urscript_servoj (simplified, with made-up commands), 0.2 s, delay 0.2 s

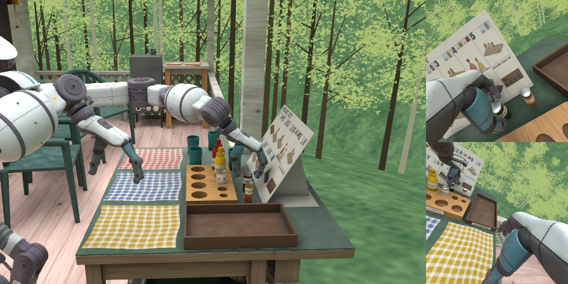R joints 122 48 -69 125 63 -96 70, 683 -119 198, 0 0 -100, 100 0 0, 119, tips 21 -14 152, 30 130 154, 6 130 155. L joints 128 38 -92 73 60 -69 60, 995 274 79, 0 1 -100, -95 -32 0, 50, tips 22 -23 153, 34 -93 154, 9 -93 155. Torso joints 288. Base. Camera 1215 -1056 633, -24 92 -31, 97 26 1
right: servoj([2.1361, 0.8366, -1.1973, 2.1763, 1.0969, -1.6783, 1.2255])
right: rq_move(0)
right: set_thumb([0.021, -0.014, 0.152])
right: set_index([0.030, 0.130, 0.154])
right: set_middle([0.006, 0.130, 0.155])
left: servoj([2.2269, 0.6617, -1.6117, 1.2715, 1.0487, -1.2023, 1.0393])
left: rq_move(148)
left: set_thumb([0.022, -0.023, 0.153])
left: set_index([0.034, -0.093, 0.154])
left: set_middle([0.009, -0.093, 0.155])
set_torso([0.288])
set_base([0.000, 0.000, 0.0000])

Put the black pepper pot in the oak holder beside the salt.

left: servoj([2.2160, 0.6625, -1.6112, 1.2729, 1.0388, -1.1941, 1.0457])
left: rq_move(147)
left: set_middle([0.009, -0.093, 0.154])
